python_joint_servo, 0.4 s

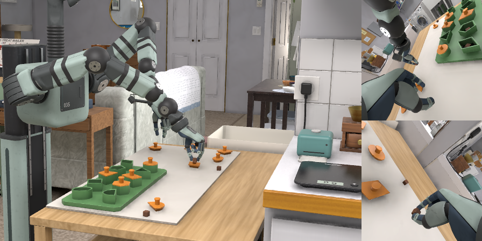R joints 118 -13 33 69 24 -8 -12, 626 50 829, 0 -1 -100, 95 32 0, 3, tips 12 28 104, 14 50 105, 6 37 59, -8 34 52. L joints 148 31 28 135 24 13 -29, 440 133 879, 0 0 -100, -91 42 0, 18, tips 12 -18 104, 13 -60 105, 5 -37 62, -9 -33 55. Torso joints 627. Base. Camera 1435 -1622 1305, -45 87 -18, 89 46 2
right.servo_j([2.054, -0.233, 0.574, 1.207, 0.421, -0.147, -0.214])
right.gripper.move(0.003)
right.move_thumb(0.012, 0.028, 0.104)
right.move_index(0.014, 0.050, 0.105)
right.move_middle(0.006, 0.037, 0.059)
right.move_ring(-0.008, 0.034, 0.052)
left.servo_j([2.583, 0.540, 0.495, 2.352, 0.421, 0.235, -0.500])
left.gripper.move(0.018)
left.move_thumb(0.012, -0.018, 0.104)
left.move_index(0.013, -0.060, 0.105)
left.move_middle(0.005, -0.037, 0.062)
left.move_ring(-0.009, -0.033, 0.055)
torso.move(0.627)
base.move(0.000, 0.000, 0.000)

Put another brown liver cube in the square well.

right.servo_j([2.312, 0.134, 0.529, 1.726, 0.282, -0.018, -0.424])
right.gripper.move(0.000)
right.move_thumb(0.014, 0.039, 0.101)
right.move_index(0.015, 0.039, 0.101)
right.move_middle(0.006, 0.037, 0.055)
right.move_ring(-0.008, 0.034, 0.049)
left.servo_j([2.585, 0.542, 0.494, 2.351, 0.421, 0.232, -0.502])
left.move_thumb(0.013, -0.018, 0.104)
left.move_index(0.012, -0.060, 0.105)
left.move_middle(0.005, -0.036, 0.062)
